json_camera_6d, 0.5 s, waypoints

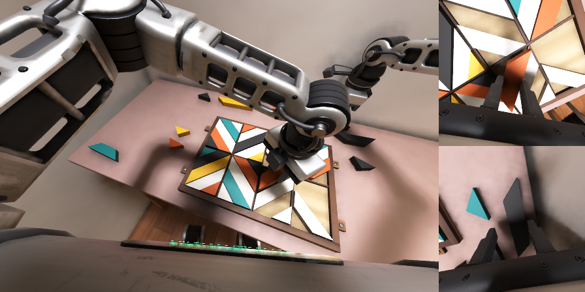R 401 -110 526, 0 57 82, 38 -76 52, 54. L 148 66 373, 5 55 83, 42 74 -52, 30. Base. Head 4 55. Camera 414, 0 -57 -82
{"right": {"position": [0.401, -0.110, 0.526], "rotation": [-0.923, -0.317, 0.217, 0.384, -0.760, 0.524], "gripper": 0.054}, "left": {"position": [0.148, 0.066, 0.373], "rotation": [0.904, -0.380, 0.194, 0.423, 0.740, -0.522], "gripper": 0.030}, "base": [0.000, 0.000, 0.000], "head": [0.070, 0.959]}

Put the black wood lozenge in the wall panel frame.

{"right": {"position": [0.401, -0.110, 0.526], "rotation": [-0.923, -0.317, 0.217, 0.384, -0.760, 0.524], "gripper": 0.054}, "left": {"position": [0.150, 0.069, 0.378], "rotation": [0.909, -0.373, 0.189, 0.414, 0.746, -0.522], "gripper": 0.020}, "base": [0.000, 0.000, 0.000], "head": [0.069, 0.958]}
